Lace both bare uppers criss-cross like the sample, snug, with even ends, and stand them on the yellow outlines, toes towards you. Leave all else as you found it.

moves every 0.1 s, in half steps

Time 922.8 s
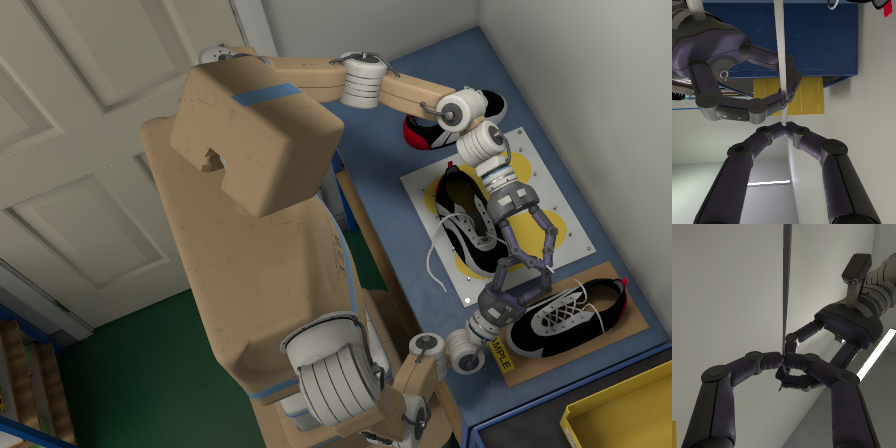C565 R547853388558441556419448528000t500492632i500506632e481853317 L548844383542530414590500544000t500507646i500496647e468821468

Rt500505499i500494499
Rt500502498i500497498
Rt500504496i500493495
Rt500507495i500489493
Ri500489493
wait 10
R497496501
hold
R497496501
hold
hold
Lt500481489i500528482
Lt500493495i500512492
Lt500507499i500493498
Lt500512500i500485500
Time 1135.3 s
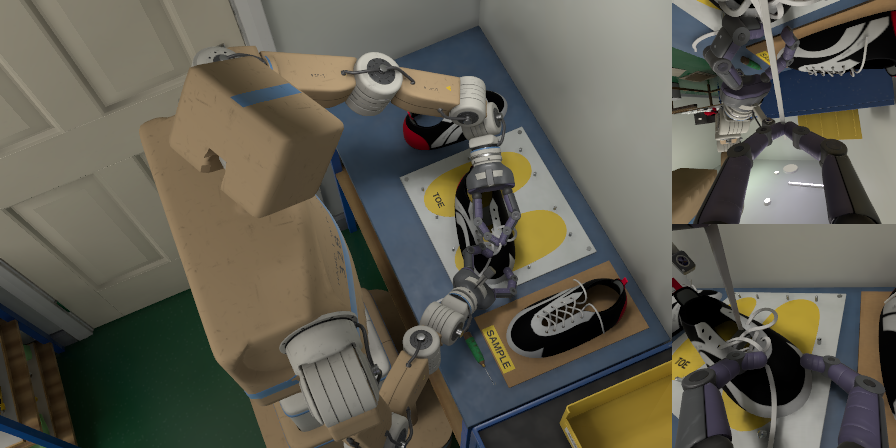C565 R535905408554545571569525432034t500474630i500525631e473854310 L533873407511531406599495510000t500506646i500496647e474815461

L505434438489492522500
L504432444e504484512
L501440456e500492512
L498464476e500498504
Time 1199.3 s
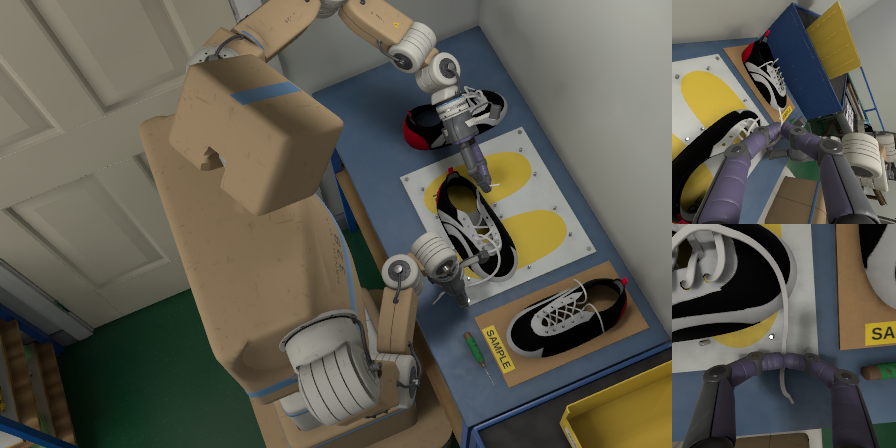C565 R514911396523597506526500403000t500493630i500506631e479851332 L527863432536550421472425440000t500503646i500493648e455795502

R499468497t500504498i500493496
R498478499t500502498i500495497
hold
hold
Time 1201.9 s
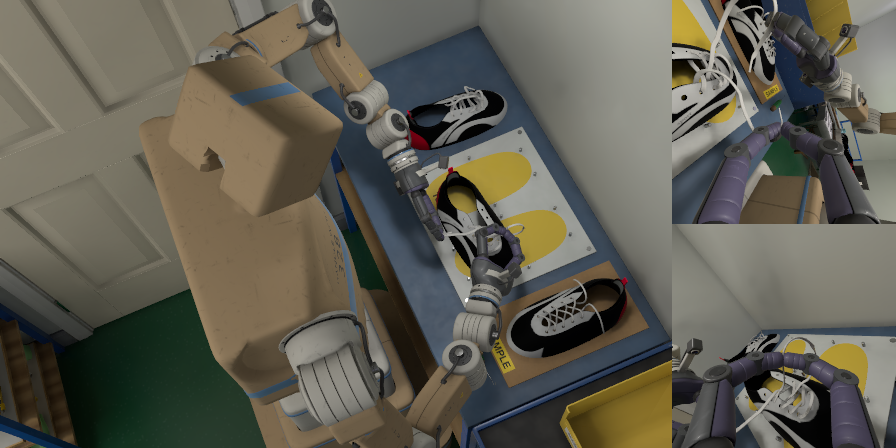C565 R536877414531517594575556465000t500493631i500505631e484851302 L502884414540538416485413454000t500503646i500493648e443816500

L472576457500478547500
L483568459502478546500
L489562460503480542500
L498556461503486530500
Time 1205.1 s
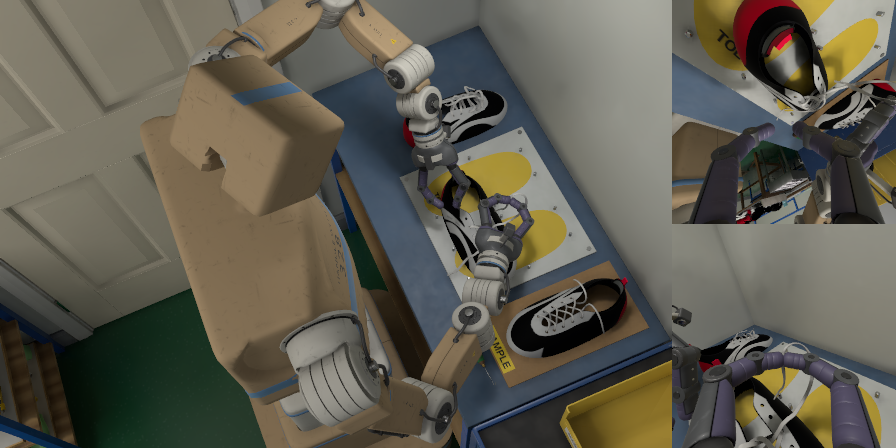C565 R540880432529516594591526467000t500493631i500505631e492850320 L508884433521583449592466483020t500518646i500482646e455800500

hold
hold
hold
hold
R493506493496490500500
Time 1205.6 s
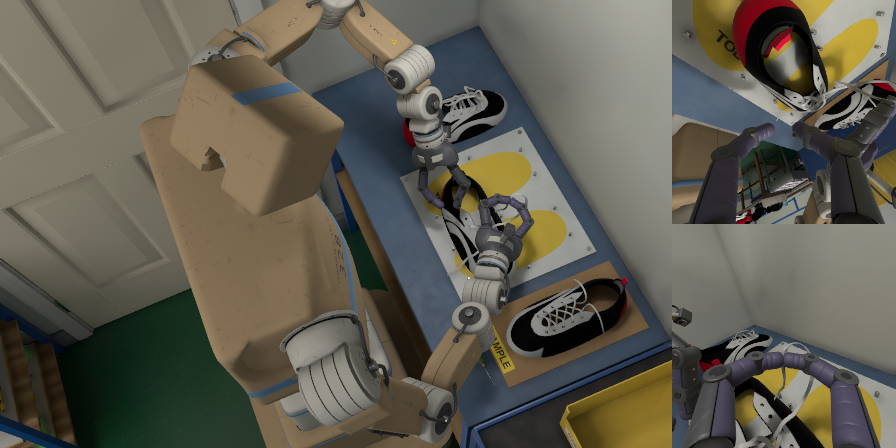C565 R540880432529516594591526468000t500493631i500505631e492850320 L509884433521583449592466482020t500518646i500482646e456800500

R487512487493480500500
R490510489495484501500
hold
hold
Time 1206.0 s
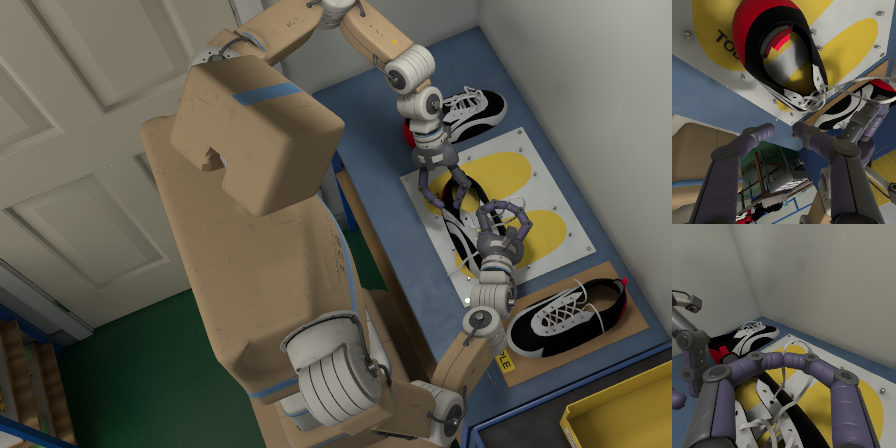C565 R538882431521519596593525475000t500493631i500505631e496848318 L509884433521583449592466482020t500518646i500482646e456800500

hold
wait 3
R497500498
R495502497501498498500
R495502497
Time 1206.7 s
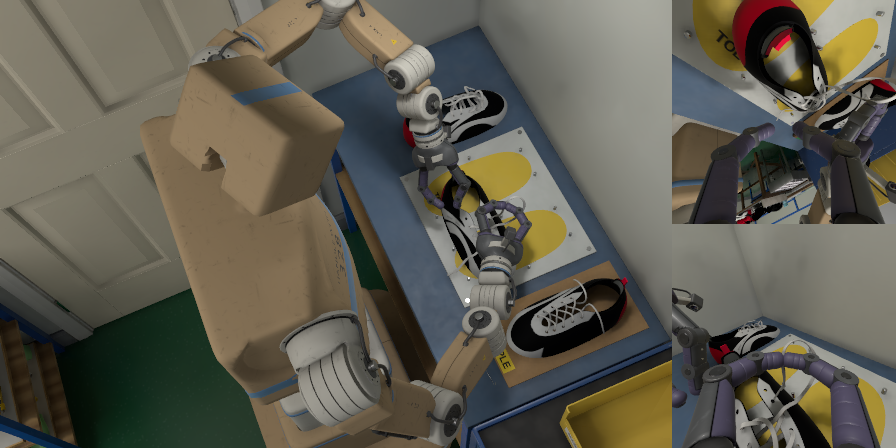C565 R538883431520519596594525476000t500493631i500505631e496848318 L509884433521583449592466482020t500518646i500482646e455800500

hold
hold
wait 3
R496498500499502502500
hold
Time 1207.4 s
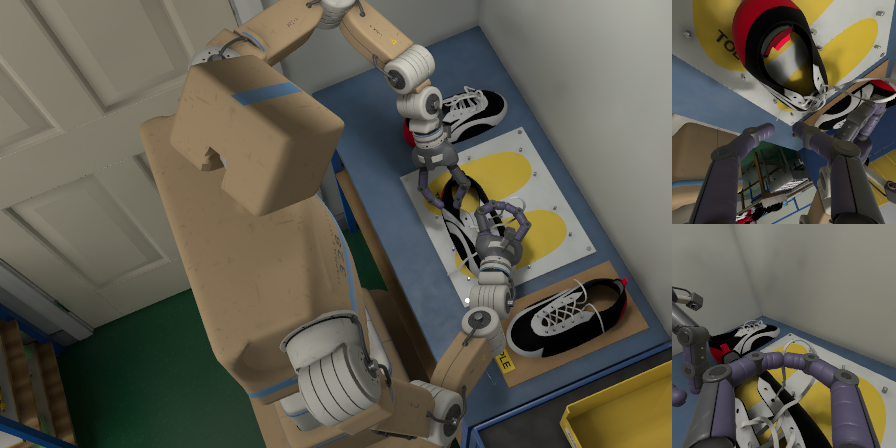C565 R537883431520520596593525475000t500493631i500505631e496848318 L509884433521583449592466482020t500518646i500482646e456800500

hold
hold
R497500498
R495504497
R492504498
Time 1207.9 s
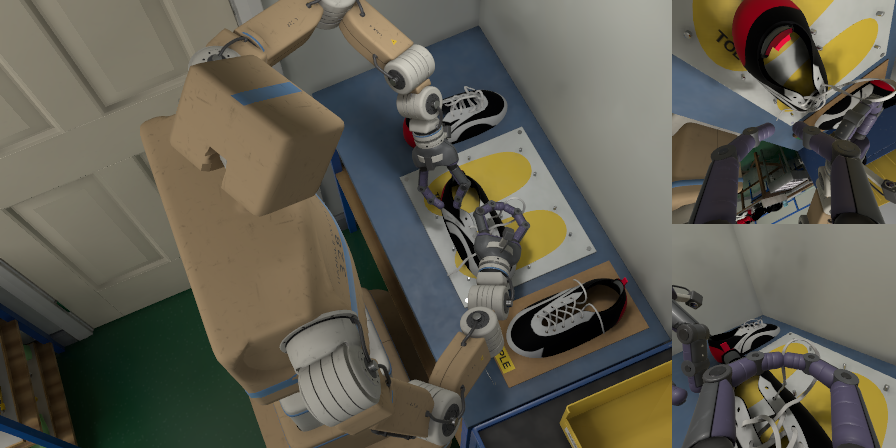C565 R537884431520520596593526475000t500493631i500505631e495848318 L509884433521583449592466482020t500518646i500482646e456800500

R490506496
R490508496
R492506498
R494502499
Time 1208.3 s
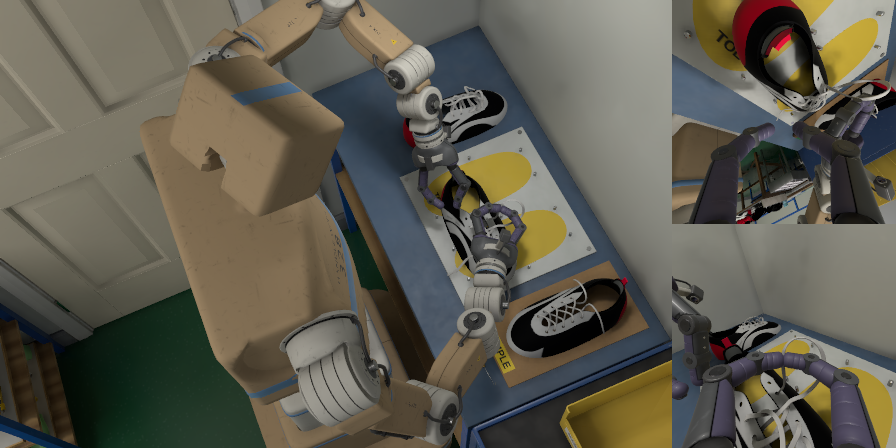C565 R535886431520520596593526475000t500493631i500505631e494849319 L509884433521583449592466482020t500518646i500482646e456800500

R497500498
hold
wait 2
R495502497500500504500
R492506498498500508500
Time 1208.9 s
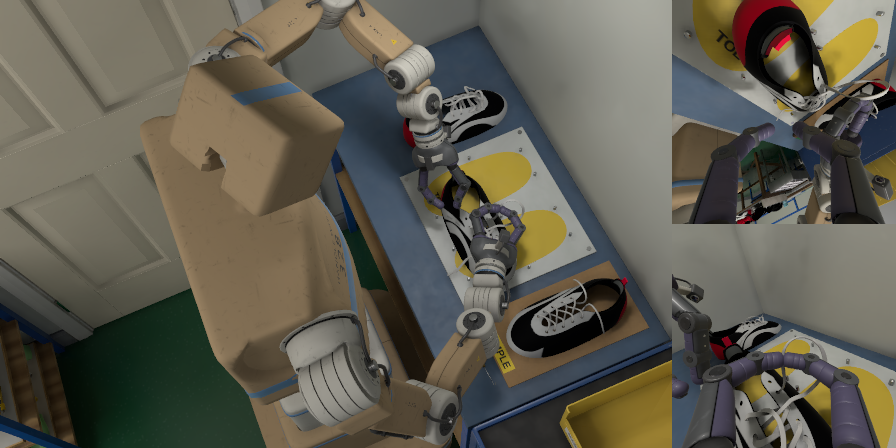C565 R535886430520520596593526475000t500493631i500505631e494849319 L509884433521583449592466482020t500518646i500482646e456800500

R494510499495500516500
R496512500494500522500
R502514501491502530500
R503514502491502534500
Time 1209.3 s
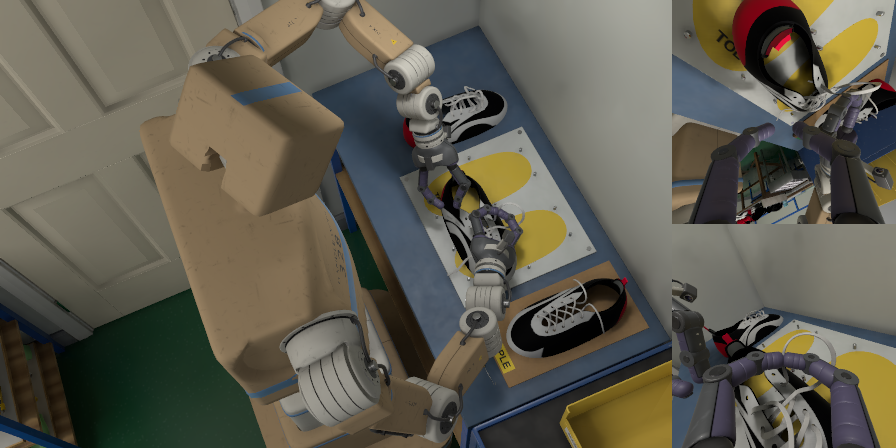C565 R535890431517527595588539473000t500493631i500505631e494849320 L509884433521583449592466482020t500518646i500482646e456800500

R504514500489502538500
R501516498489502538500
R501514498488502539500
R497514498489502540500
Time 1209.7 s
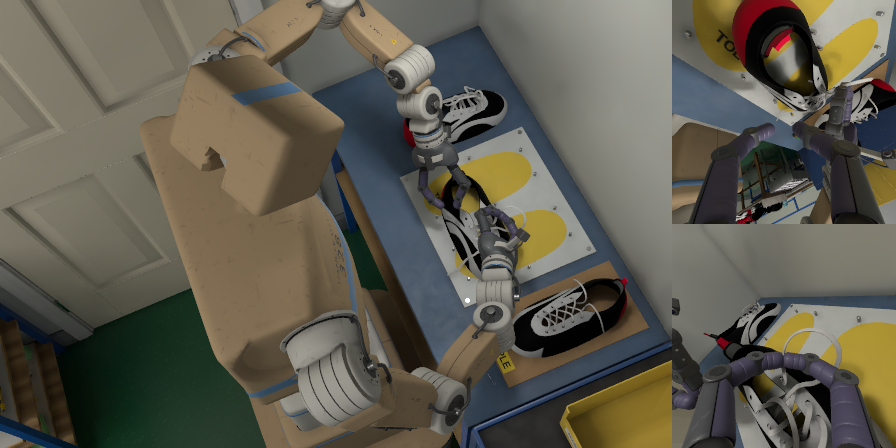C565 R535894431510537592574559468000t500493631i500505631e498847323 L509884433521583449592466482020t500518646i500482646e456800500

R498510496490502536500e528482519
R498508496491500527500
R499504497493500515500
hold
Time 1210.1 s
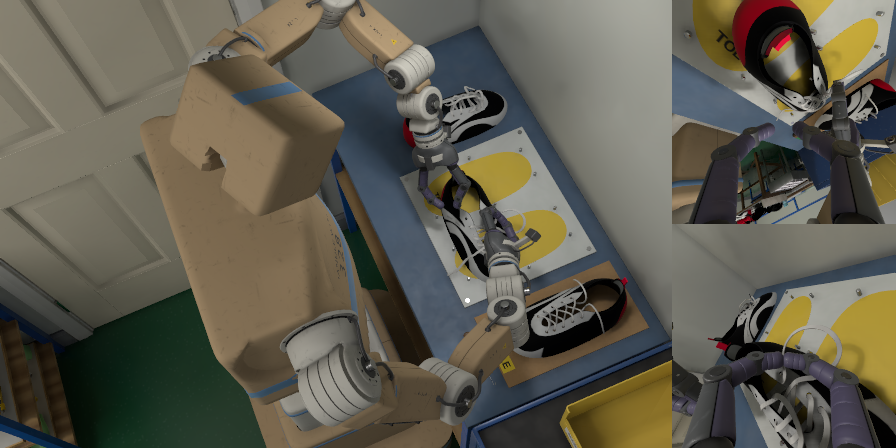C565 R535896431503544590561571464000t500493631i500505631e502844326 L509884433521583449592466482020t500518646i500482646e455800500

hold
R498496496
hold
hold
hold
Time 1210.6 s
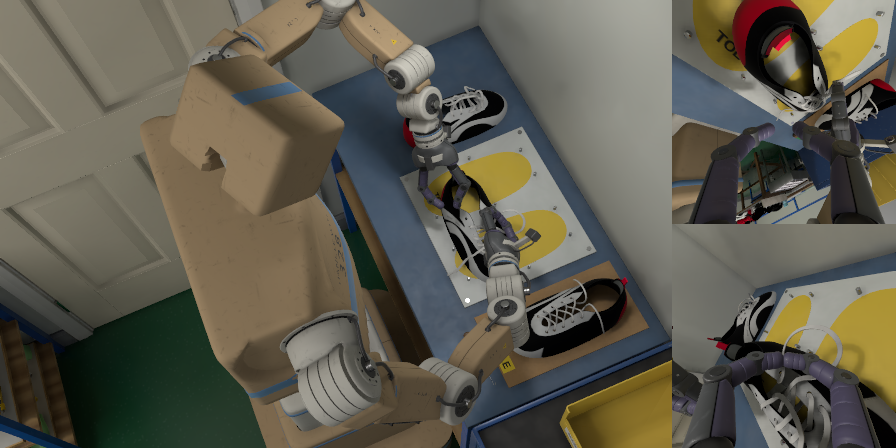C565 R535896431503544590560571464000t500493631i500505631e502844326 L509884433521583449592466482020t500518646i500482646e455800500

R499492497504498486500
R502486497509496470500
R502480497512496458500
R500478496514494454500
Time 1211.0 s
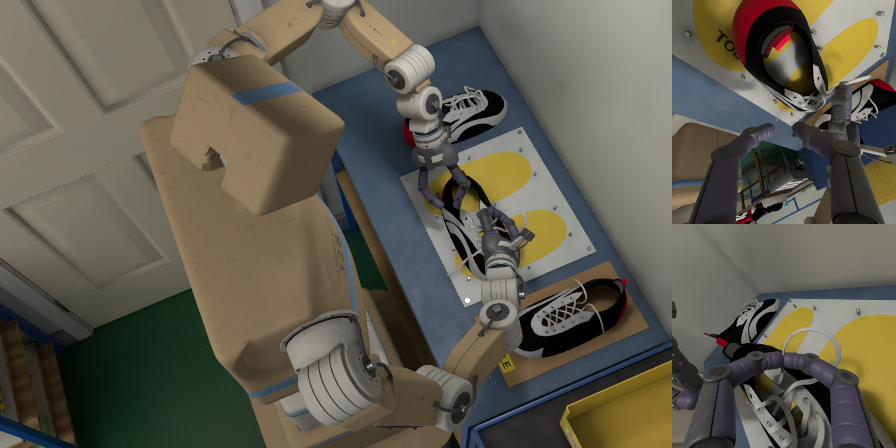C565 R535894431509538592575558469000t500493631i500505631e500846324 L509884433521583449592466482020t500518646i500482646e455800500

R499478495515494453500
R499478495514496454500
R495480497512496461500
R495484497510496469500
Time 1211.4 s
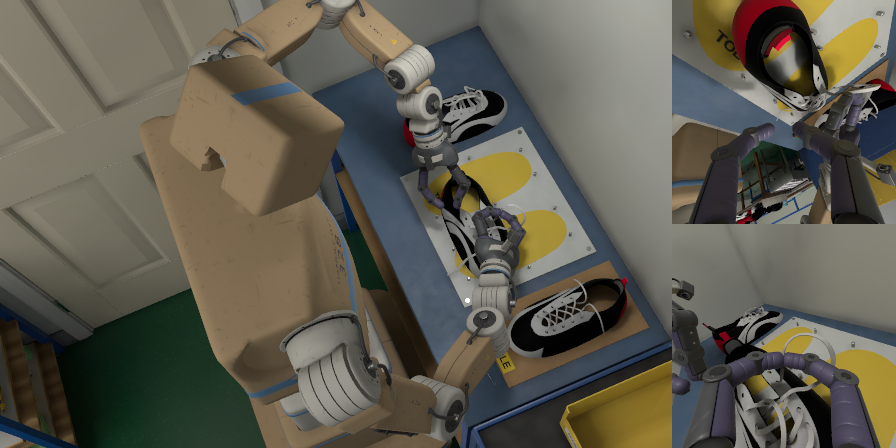C565 R535890430515527595590535476000t500493631i500505631e496847320 L509884433521583449592466482020t500518646i500482646e455800500

R498490496505498480500
R498494496
hold
R498496499
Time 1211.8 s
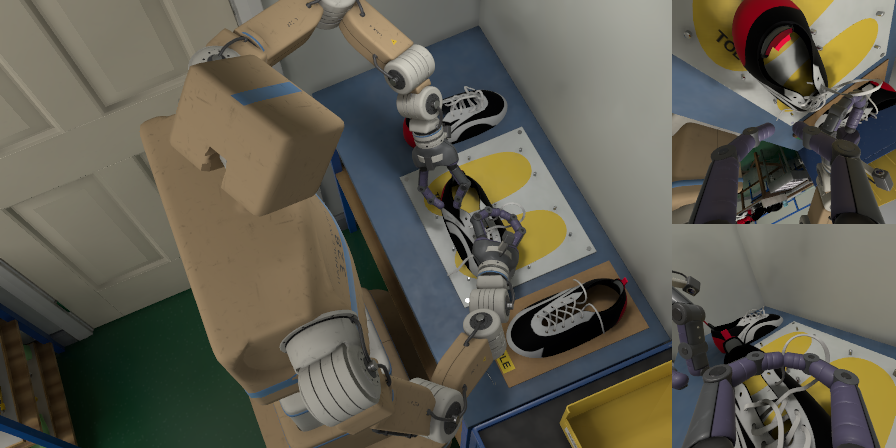C565 R535889430516524596593530477000t500493631i500505631e496848319 L509884433521583449592466482020t500518646i500482646e456800500

hold
hold
hold
hold
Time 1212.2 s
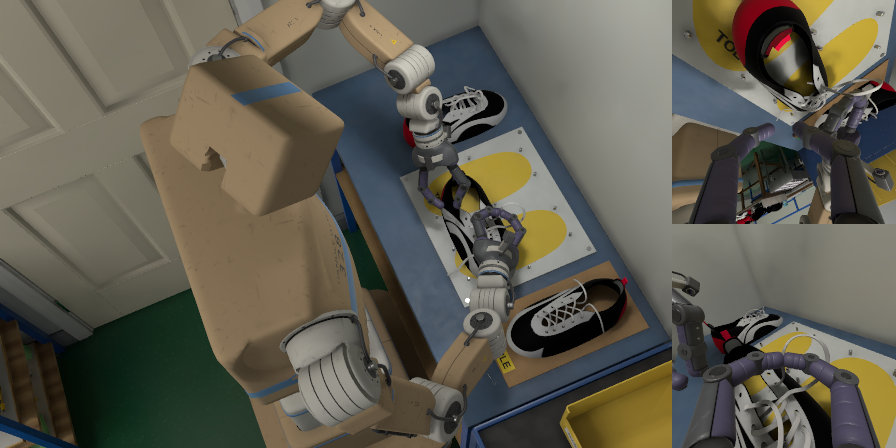C565 R535889430516524596593530477000t500493631i500505631e496848319 L509884433521583449592466482020t500518646i500482646e456800500

hold
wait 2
R495496501504498493500
R491496506508498484500
R488496512511496474500
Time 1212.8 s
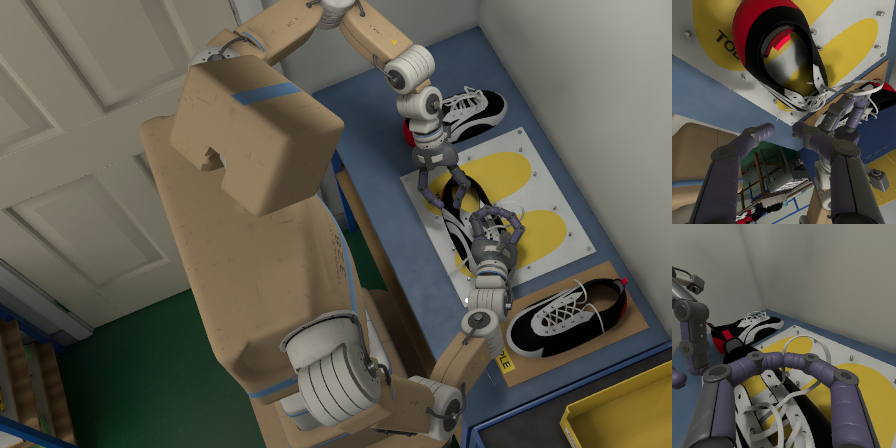C565 R535889431517520597595524479000t500493631i500505631e495848320 L509884433521583449592466482020t500518646i500482646e455800500

R484496514511496471500
R485496512509496473500
R488498509508496479500
R491500506506498487500
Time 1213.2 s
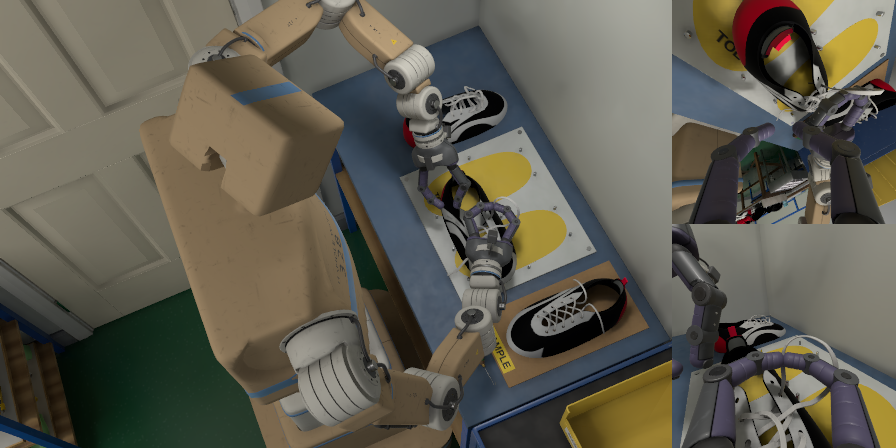C565 R532888434516511598598508483000t500493631i500505631e495848324 L509884433521583449592466482020t500518646i500482646e456800500

R493504500
R496508495
R497508493
hold
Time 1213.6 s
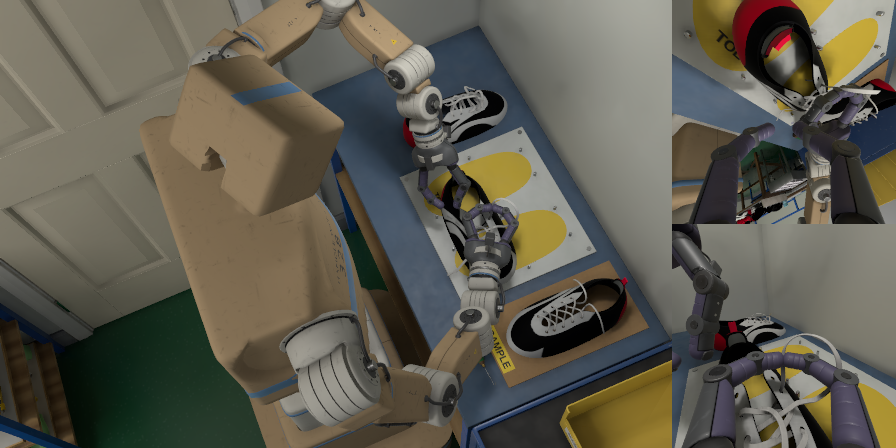C565 R532890434517510598598507483000t500493631i500505631e494848325 L509884433521583449592466482020t500518646i500482646e456800500

R498500496
hold
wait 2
R499500495498500508500
R501504491494502517500
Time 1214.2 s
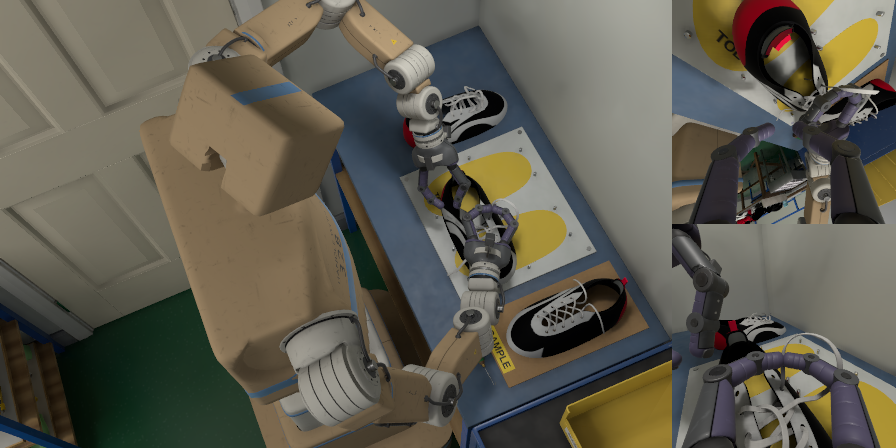C565 R532891433516511598598509483000t500493631i500505631e494848325 L509884433521583449592466482020t500518646i500482646e455800500

R502506489492504525500
R504506490490504531500
R505506491489504538500e512496491
R506504494487504541500
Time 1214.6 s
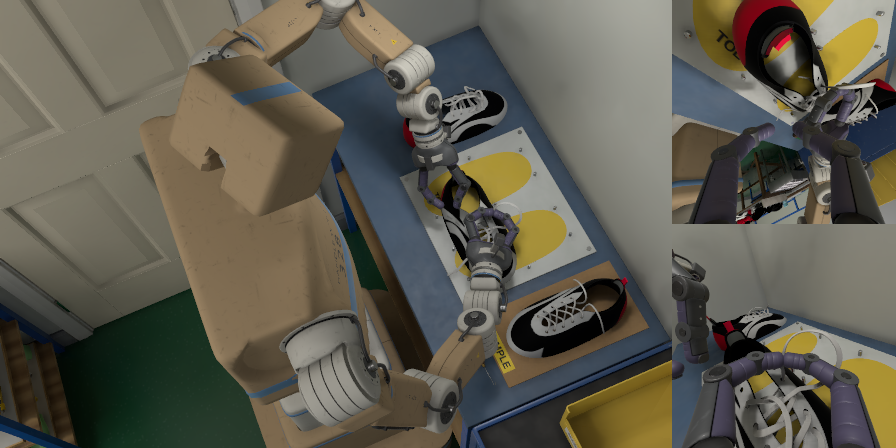C565 R532893432516521596593529479000t500493631i500505631e495848323 L509884433521583449592466482020t500518646i500482646e455800500

R505502496486506543500
R505502496486506546500
R505504496485506547500
R507504497483506551500
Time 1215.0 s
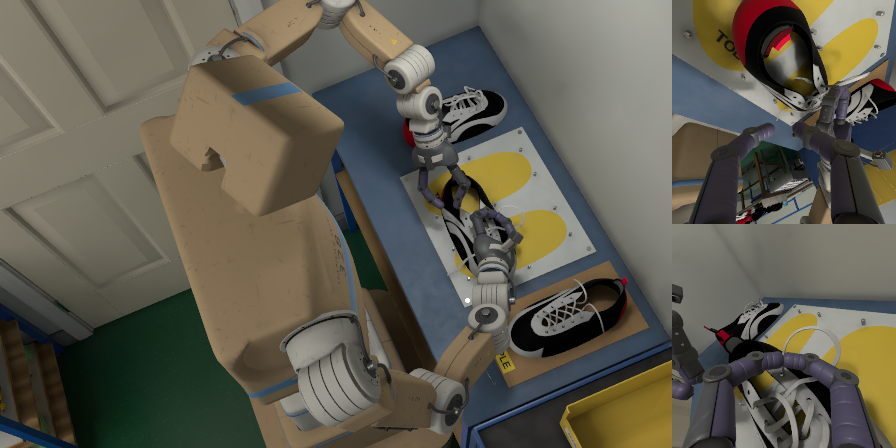C565 R533895431511533594581552472000t500493631i500505631e497847323 L509884433521583449592466482020t500518646i500482646e456800500

R505504496485504544500
R504502498488504535500
R501500498494502522500
R499498497
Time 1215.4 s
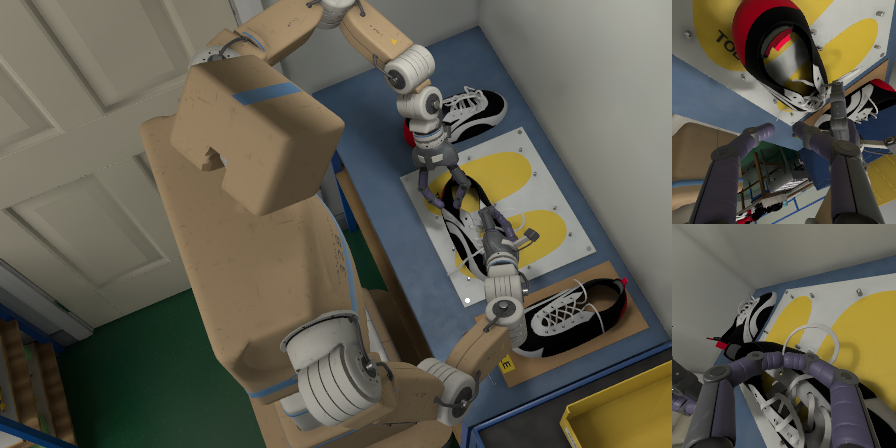C565 R534896431503544590561571464000t500493631i500505631e501845326 L509884433521583449592466482020t500518646i500482646e455800500

hold
hold
hold
R499500502
R500502504
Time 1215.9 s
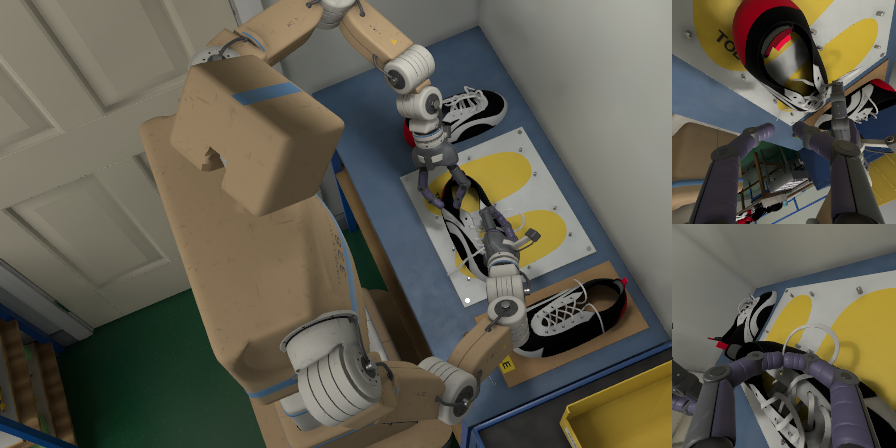C565 R535896431502544590560571464000t500493631i500505631e501844327 L509884433521583449592466482020t500518646i500482646e455800500

hold
hold
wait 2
R498498499
hold
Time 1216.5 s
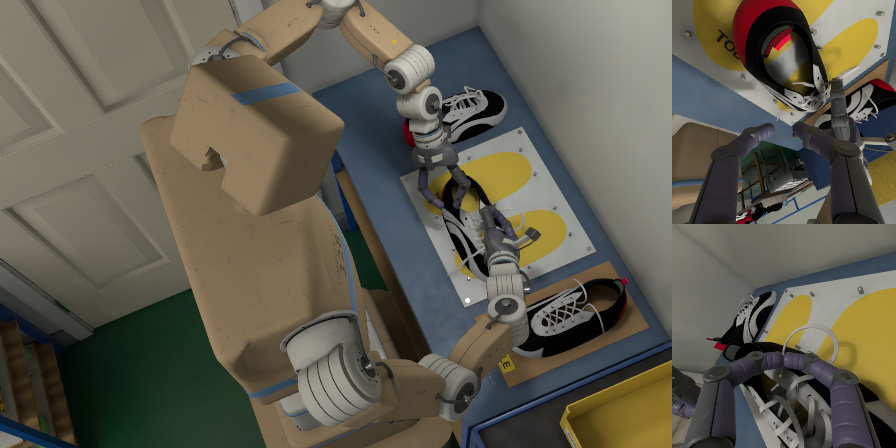C565 R535897432502544590560571464000t500493631i500505631e501844328 L509884433521583449592466482020t500518646i500482646e455800500

hold
hold
L502496497509512494500t500497499i500503499
L506494494518524485500t500492497i500510497e526482485
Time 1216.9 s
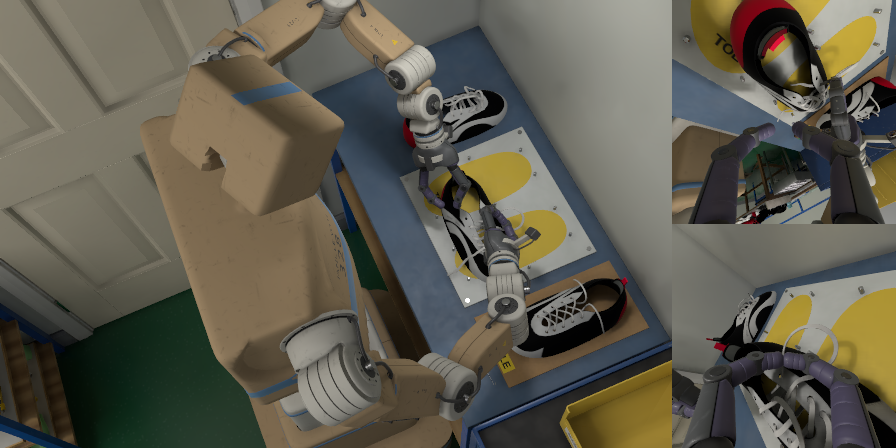C565 R535897432502544590560571464000t500493631i500505631e501844328 L509884433521584451590464476017t500517646i500483646e456799500

L511492493528536477500t500497499i500504499e533472480
L514492492534542471500t500493498i500510497e535472477
L517492492538550469500t500504502i500496502e538472472
L517492492540552468500e539474467
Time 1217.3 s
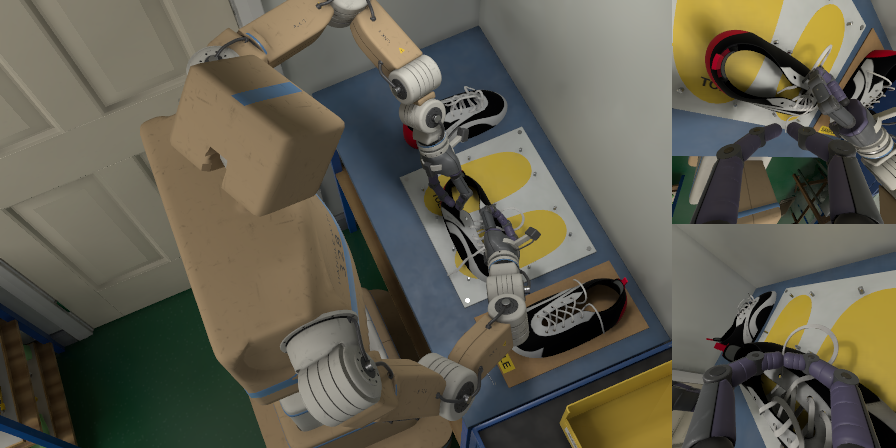C565 R535897432502544590560571464000t500493631i500505631e501844328 L512883433525590464569457442008t500513645i500488645e463794495

L518496494541552471500e538476465
L517500499541550476500t500502500e538478460
L520504505537544485500e538480457
L520508513532536494500e534482460
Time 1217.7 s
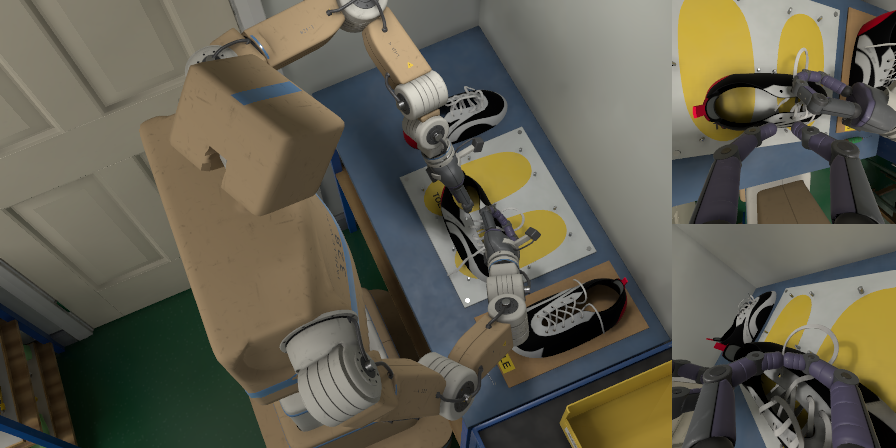C565 R535897432502544590560571464000t500493631i500505631e501843328 L516884433530593478541466415016t500517646i500484647e470789488

L524518522524530503500
L524522529517524510500
L516514519508516510500
L505504508
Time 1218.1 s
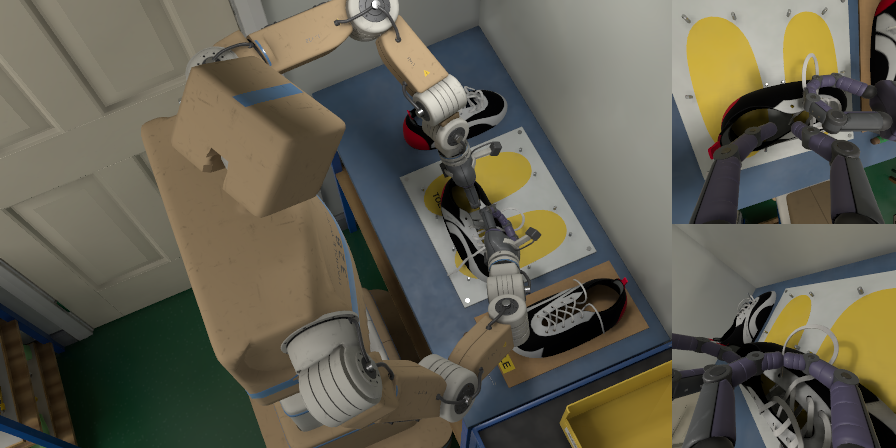C565 R535897432502544590560571464000t500493631i500505631e501844328 L521888438522596485525479406016t500517646i500484647e475788481

R497496498
hold
hold
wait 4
L497496501
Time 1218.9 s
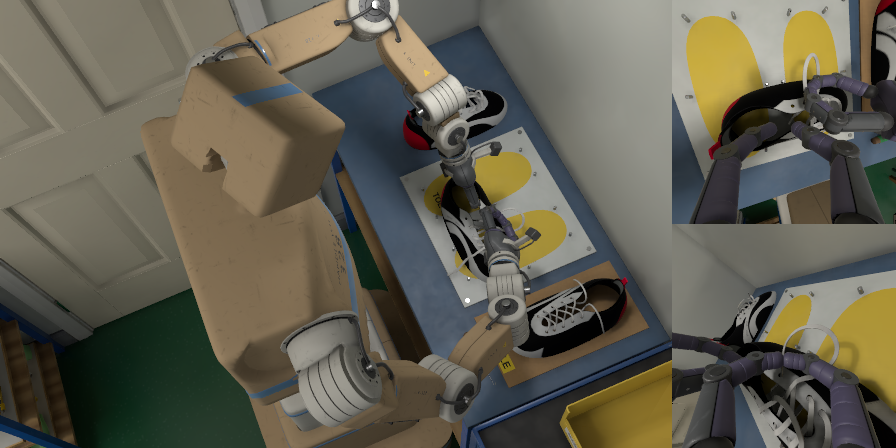C565 R535897432502544590560571464000t500493631i500505631e501844328 L521888438522596485526479406016t500517646i500484647e475788481

hold
hold
L497498498
L497500498
L498512499497500501500
